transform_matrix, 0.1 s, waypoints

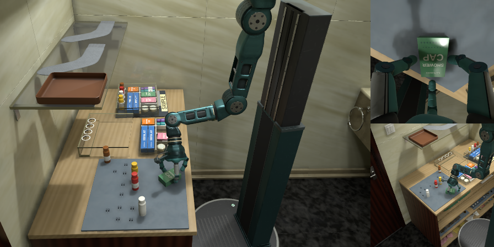R 355 30 37, 0 0 -100, -7 -100 0, 73, tips 0 -45 153, 39 23 152, -39 22 153. Base. Camera 592 1033 1014, -22 -79 -57, -97 24 4
matrix: 0.997 -0.073 -0.001 0.355 -0.073 -0.997 -0.002 0.030 -0.001 0.002 -1.000 0.037; gripper: 0.073; thumb: 0.000 -0.045 0.153; index: 0.039 0.023 0.152; middle: -0.039 0.022 0.153
base: 0.000 0.000 0.000

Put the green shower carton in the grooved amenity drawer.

matrix: 0.997 -0.073 -0.001 0.355 -0.073 -0.997 -0.002 0.030 -0.001 0.002 -1.000 0.036; gripper: 0.058; thumb: 0.000 -0.037 0.153; index: 0.033 0.019 0.152; middle: -0.031 0.018 0.153
base: 0.000 0.000 -0.001
